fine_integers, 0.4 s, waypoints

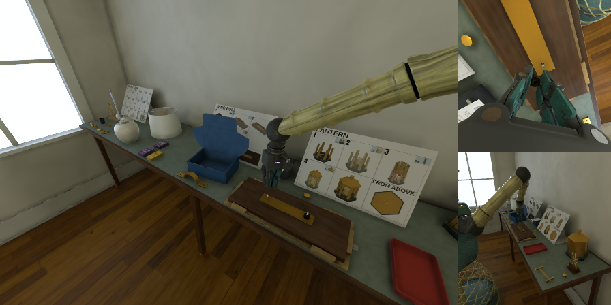R 681 -208 869, 1 0 -100, -15 99 0, 18. Camera 140 -6 1350, 85 -5 -52, -6 -100 0
68091,-20821,86881,-2422,31257,18,1822

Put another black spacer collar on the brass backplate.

65602,-19872,85008,-2410,31259,24,1061
